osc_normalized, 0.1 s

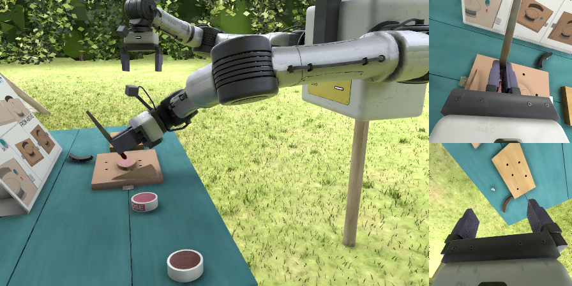R 555 -297 238, 6 12 -99, 92 -38 1, 94. L 636 -1 82, 89 11 -45, 12 -99 0, 8. Base. Camera 601 846 330, -22 -93 -29, -97 24 -1

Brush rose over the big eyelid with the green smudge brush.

[0.000, 0.000, 0.000, 0.000, 0.000, 0.000, -1.00, 0.003, -0.003, -0.027, 0.000, 0.000, 0.000, 1.00, 0.000, 0.000, 0.000]
